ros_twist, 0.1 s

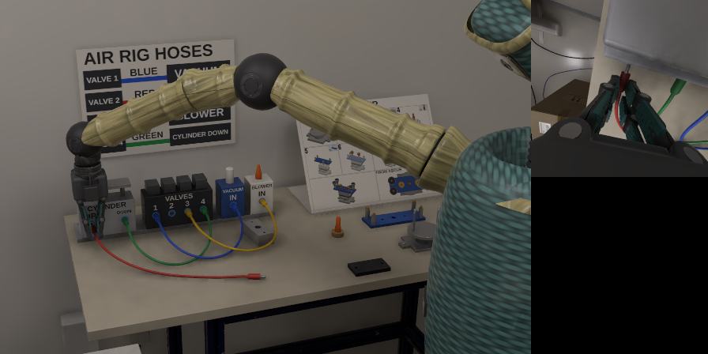R 992 -410 913, -1 0 -100, -87 -50 0, 12. Camera 243 1122 1745, 19 -90 -39, -98 -21 0

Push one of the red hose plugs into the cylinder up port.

twist: {linear: {x: 0.018, y: -0.032, z: -0.006}, angular: {x: 0.00, y: 0.00, z: 0.00}}
gripper: {position: 0.000}
